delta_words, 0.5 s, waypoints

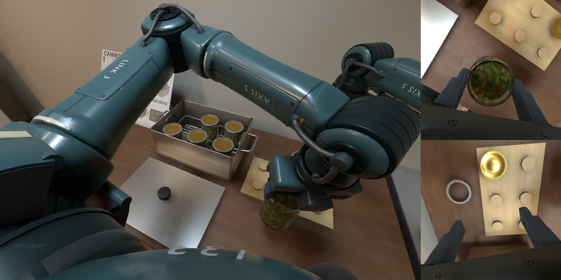R 304 330 361, -1 100 0, -28 0 -96, 80. L 149 312 179, 3 96 27, 100 0 -9, 62. Base. Head 33 43. Camera 520, 0 68 73, 100 0 0

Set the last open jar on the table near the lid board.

R right 0 tipaway 0 L right 3 down 74 near 9 tipaway 0 close 14 B500500500 E499500
